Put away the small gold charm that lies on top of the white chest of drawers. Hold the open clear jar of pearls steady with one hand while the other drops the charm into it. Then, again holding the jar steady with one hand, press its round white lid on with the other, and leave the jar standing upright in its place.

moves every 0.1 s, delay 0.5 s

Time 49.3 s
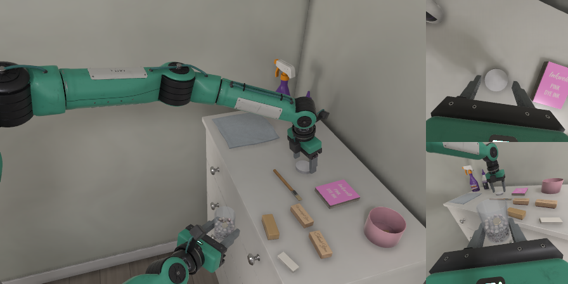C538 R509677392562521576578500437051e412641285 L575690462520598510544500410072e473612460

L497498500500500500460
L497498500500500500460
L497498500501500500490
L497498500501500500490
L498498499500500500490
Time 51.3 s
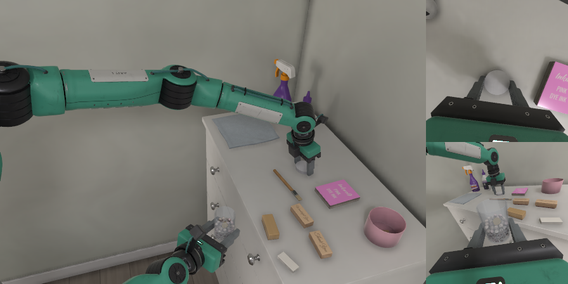C538 R509677392562521576578500437051e412641285 L575693463520598510544500410055e473614458

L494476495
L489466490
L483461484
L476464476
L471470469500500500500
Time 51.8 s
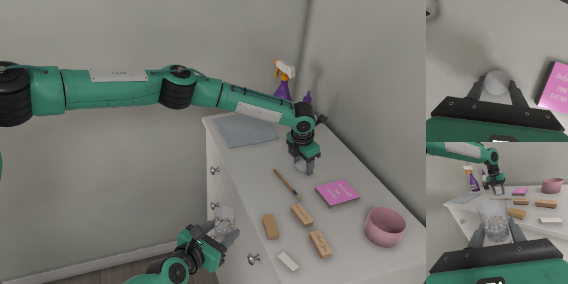C538 R509677392562521576578500437051e412641285 L575693463520598510544500410055e473614458

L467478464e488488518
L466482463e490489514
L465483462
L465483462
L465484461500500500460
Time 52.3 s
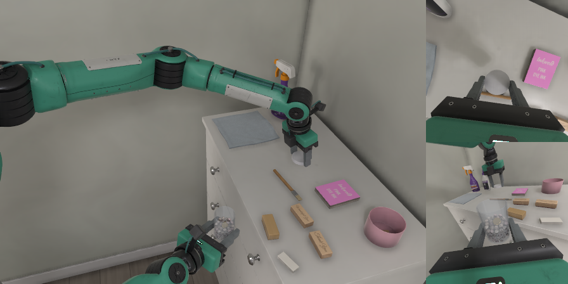C538 R509677392562521576578500437051e412641285 L565675452521597510544500410055e465604473

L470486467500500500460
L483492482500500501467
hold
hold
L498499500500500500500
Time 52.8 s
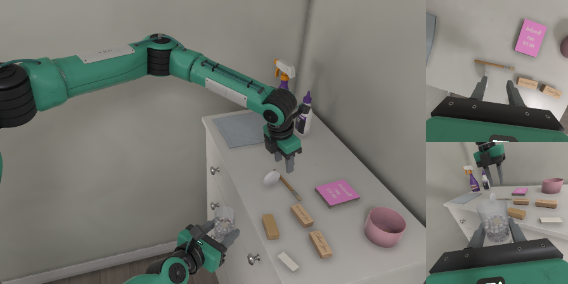C538 R509677392561521576578500437051e412641285 L547667433521597510544500410032e460600481

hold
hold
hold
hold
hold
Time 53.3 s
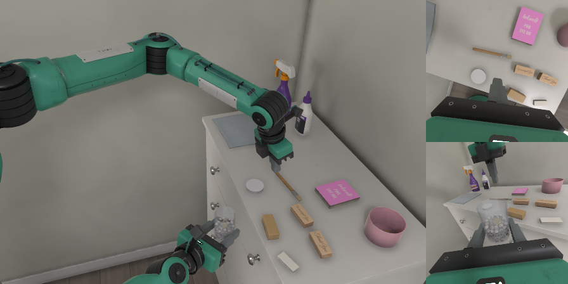C538 R509677392561521576578500437051e412641285 L543665429520597510544501410000e460600481

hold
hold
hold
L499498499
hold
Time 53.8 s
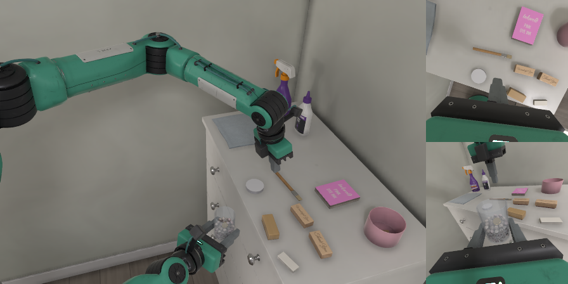C538 R509677392562521576578500437051e412641285 L543665429520597510544501410000e460600481

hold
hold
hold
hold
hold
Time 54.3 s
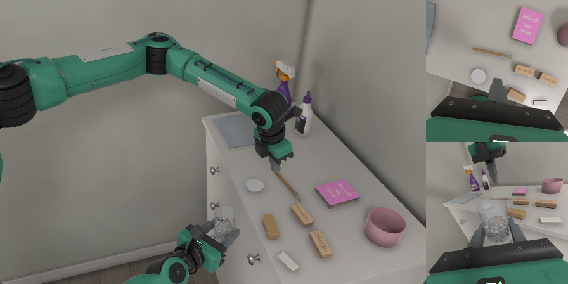C538 R509677392562521576578500437051e412641285 L543665428520597510544501410000e460600481

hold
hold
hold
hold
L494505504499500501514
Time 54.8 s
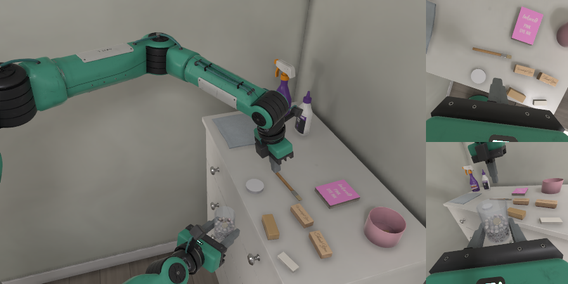C538 R509677392562521576578500437051e412641285 L543665428520597510544501410000e460600481

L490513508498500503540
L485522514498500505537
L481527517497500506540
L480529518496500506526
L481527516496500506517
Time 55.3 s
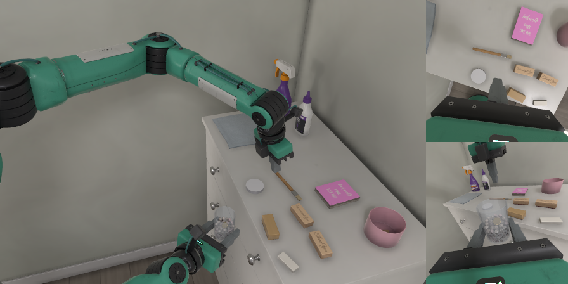C538 R509677392562521576578500437051e412641285 L542666429519598510544501410005e459600481

L485521512497500505500
L489514508
L494506504500500501500
hold
hold
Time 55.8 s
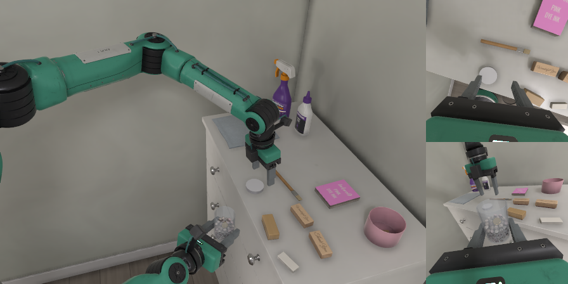C538 R509677392562521576578500437051e412641285 L534680438509599504544500410080e454602486

hold
L498498500
hold
hold
hold
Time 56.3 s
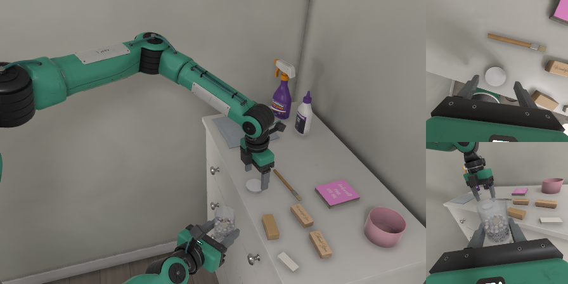C538 R509677392562521576578500437051e412641285 L532684440506600503544500410080e453602487

hold
hold
hold
L498507500
L497515501500500500492
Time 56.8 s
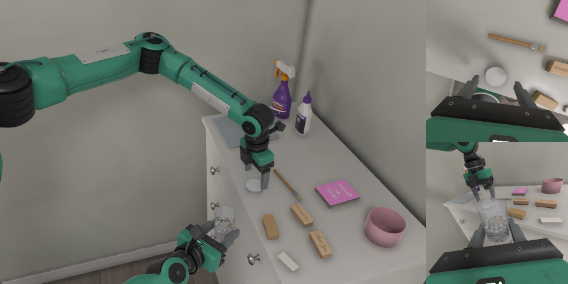C538 R509677392562521576578500437051e412641285 L531684440506600503544500410080e453602487

L497518501
L498516500
L498513500
L498508499
L498503499
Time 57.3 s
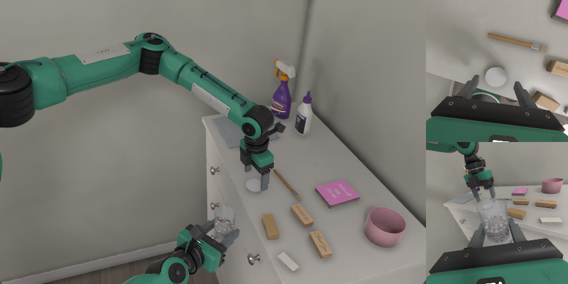C538 R509677392562521576578500437051e412641285 L531686440506600503544500410080e453602487

hold
L499499500500500500460
L499499500500500500460
L498499500500500500460
L498499500500500500490
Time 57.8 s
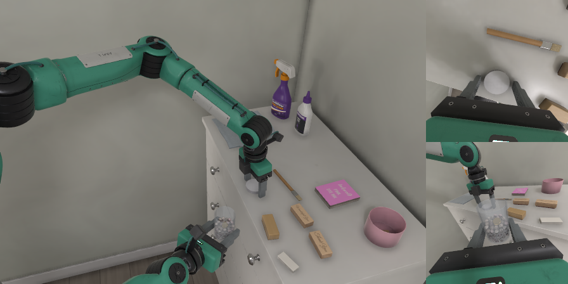C538 R509677392562521576578500437051e412641285 L531694440506600503544500410072e454604486

L498499500500500500490
L499499500500500500490
hold
hold
hold
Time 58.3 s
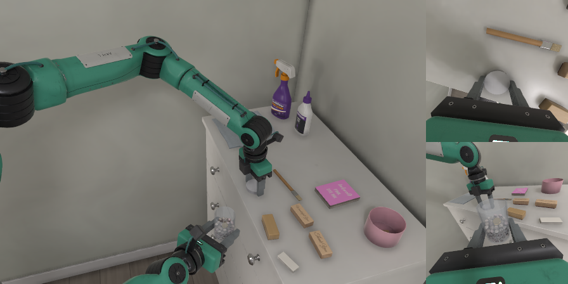C538 R509677392562521576578500437051e412641285 L531694440506600503544500410055e454605486

hold
hold
hold
hold
hold
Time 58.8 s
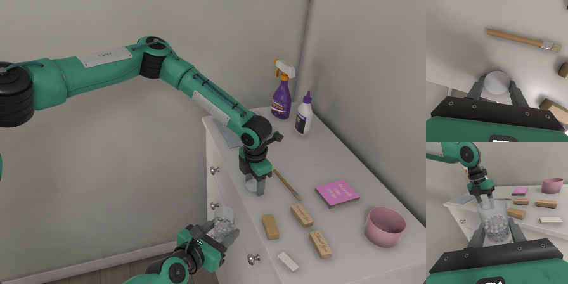C538 R509677392562521576578500437051e412641285 L531694440506600503544500410055e454605486

L497488497
L496475494
L493463488
L489457481
L485457472e501491500
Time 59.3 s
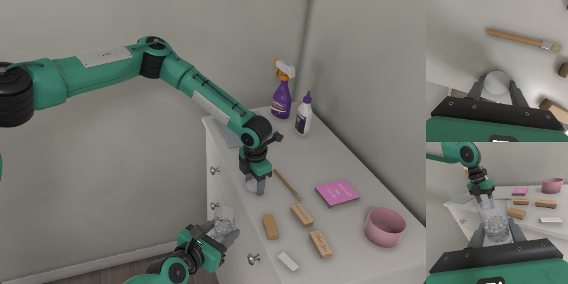C538 R509677392562521576578500437051e412641285 L531694440506600503544500410055e454605486

L483460465e505493496
L481464460e508496493
L480467458e511498490
L479468458e513497488
L479469458
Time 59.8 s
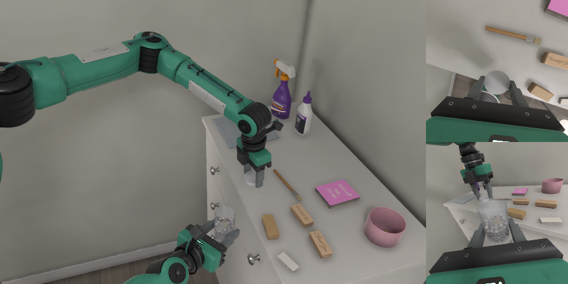C538 R509677392562521576578500437051e412641285 L527676432507600503544500410055e453601488

L478474457
L478481456
L479489457
L480495459
L484502468
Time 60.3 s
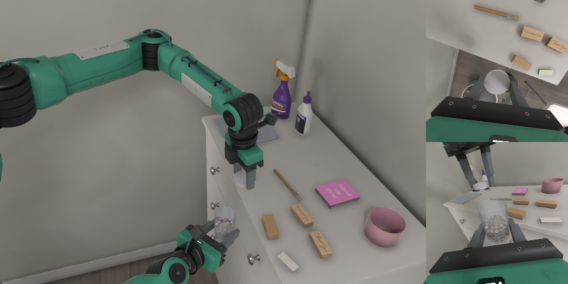C538 R509677392562521576578500437051e412641285 L517659411507600503544500410055e457598483

L488507479e510500487
L493510490e505501493
L497510496
L498507499
hold
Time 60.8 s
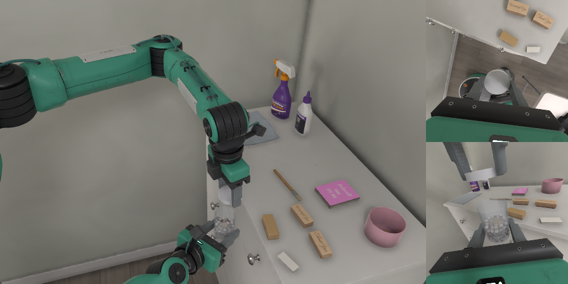C538 R509677392562521576578500437051e412641285 L507654390506600503544500410055e466600473

hold
hold
hold
L499499500
L500499500
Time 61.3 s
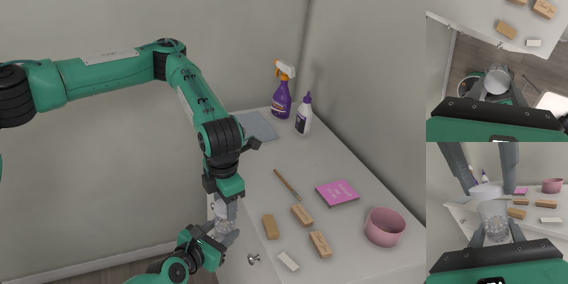C538 R509677392562521576578500437051e412641285 L505659387506600503544500410055e467600472

L500499500
hold
hold
hold
hold
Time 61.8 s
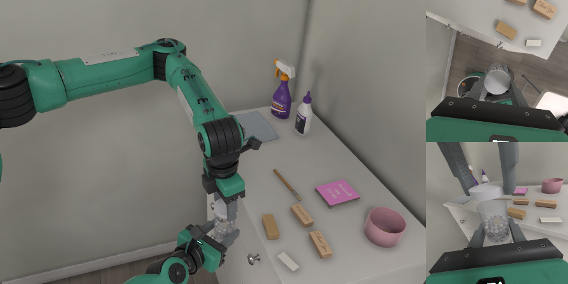C538 R509677392562521576578500437051e412641285 L506659387506600503544500410055e467600472

hold
hold
hold
hold
hold
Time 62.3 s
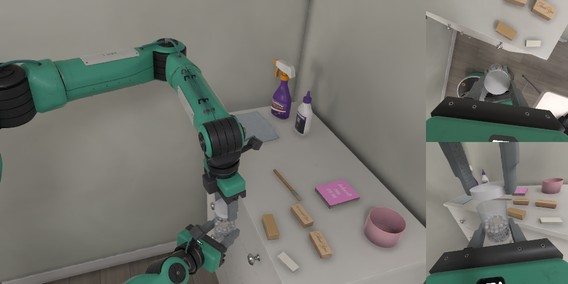C538 R509677392562521576578500437051e412641285 L506659388506600503544500410055e467600472

hold
L497503500
L496508500
L497509500
L498507500500500499500
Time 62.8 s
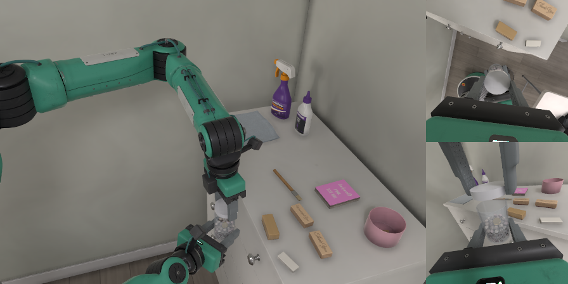C538 R509677392562521576578500437051e412641285 L506659388506600503544500410055e467600472

L498507499
L498507499
L498508500
L498510500
L498512500
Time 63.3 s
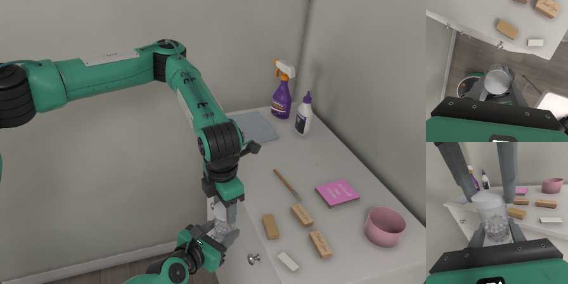C538 R509677392562521576578500437051e412641285 L505662388506600503544500410055e467601472

L498510500
L498504500
L498499500
L498496500
L498495499
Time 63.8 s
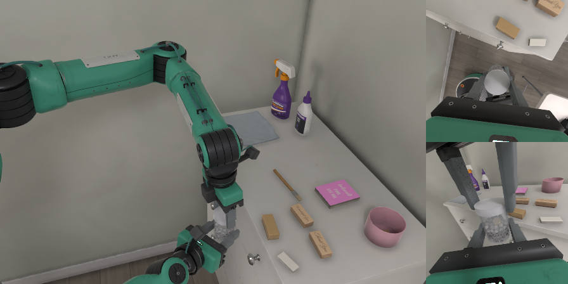C538 R509678392561522576578501437051e412641285 L505666388507600503544500410055e467603472

L498496499
hold
hold
hold
hold
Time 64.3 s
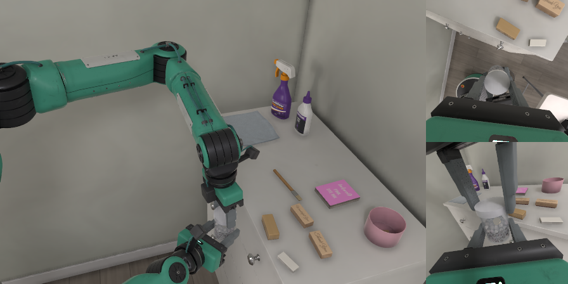C538 R509676392561521576578500437051e412640285 L505665388507600503544500410055e467602472

hold
hold
hold
hold
hold
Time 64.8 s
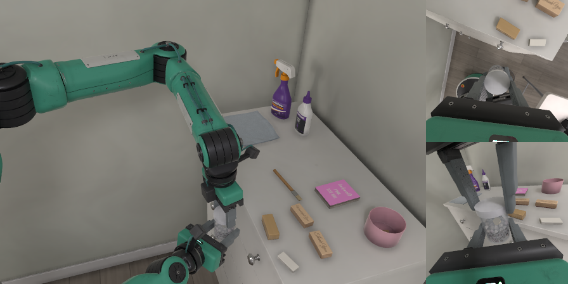C538 R509676392561521576578500437051e412641285 L505665388507600503544500410055e467602472

hold
hold
hold
hold
hold
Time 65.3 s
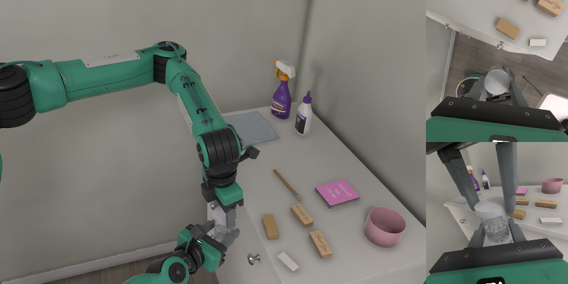C538 R509677392561521576578500437051e412641285 L505665388507600503544500410055e467602472

hold
hold
hold
hold
hold
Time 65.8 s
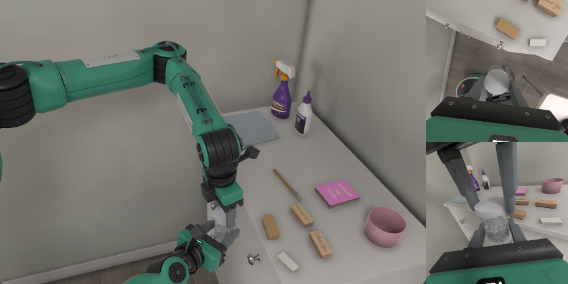C538 R509676392561521576578500437051e412641285 L505665388507600503544500410055e467602472

hold
hold
hold
hold
hold
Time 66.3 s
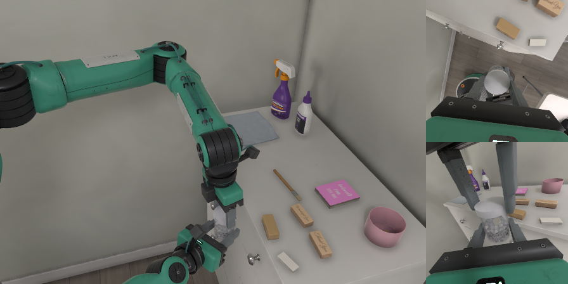C538 R509676392561521576578500437051e412641285 L505665388507600503544500410055e467602472

R498499499500500500533
hold
L498499500
hold
hold
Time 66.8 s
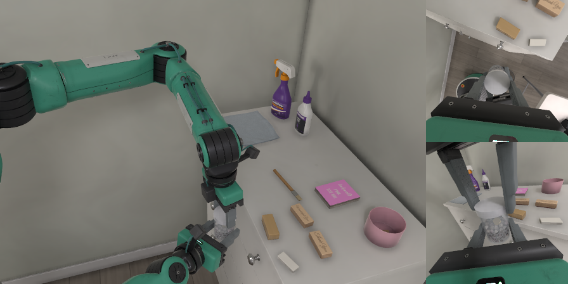C538 R509676392561521576578500437051e412641285 L505665388507600503544500410055e467602472

hold
R498499499 L499499500
R492497492 L505499507
R486494484 L512498517
R481493477 L518498527
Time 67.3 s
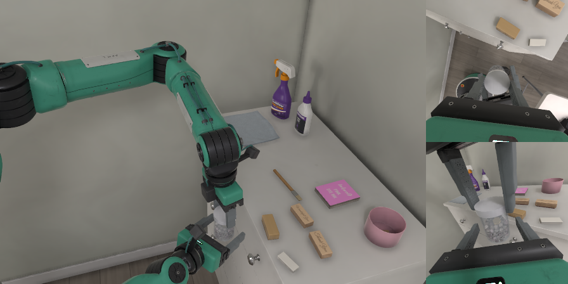C538 R509677392561521576578500437084e412641285 L505665388507600503544500410055e467602472

R479492476 L522498533e490496513
R480492478 L525498540e489493514
R484493483 L525498543
R490497490 L525499546
L524499548
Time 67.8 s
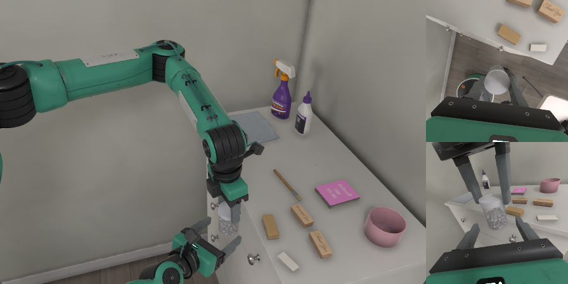C538 R505675386562522576578500437084e409642276 L510665394506600503544500410055e464602475

R498499499 L523499549
L523498549
L523498548
L523498547
L523498549
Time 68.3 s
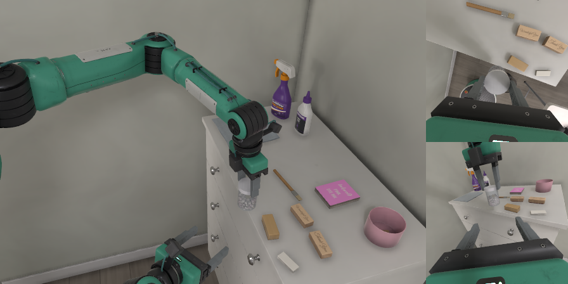C538 R499673378562521576578500437084e405642267 L524665417507600503544500410055e457600483

L522498549500499500500
L522498549e506498496
L523498548
L524498547
L523499547
